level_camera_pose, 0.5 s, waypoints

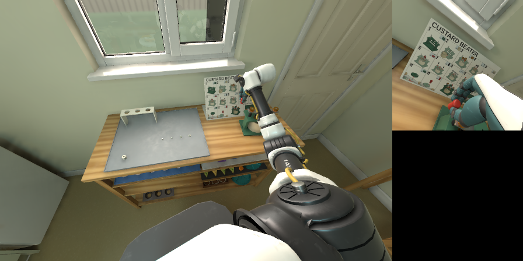R 268 444 639, 0 100 1, 3 -1 100, 10, tips 15 34 124, 23 59 125, 6 59 125, -10 42 56, -22 42 51. Base. Head -25 48. Camera 1542, 0 75 67, 100 0 0
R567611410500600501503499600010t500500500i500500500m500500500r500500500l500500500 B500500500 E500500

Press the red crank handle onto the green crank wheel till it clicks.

R567611410500600501503499600000t502517494i498490496m500493497r500499501l501500500 B479450424
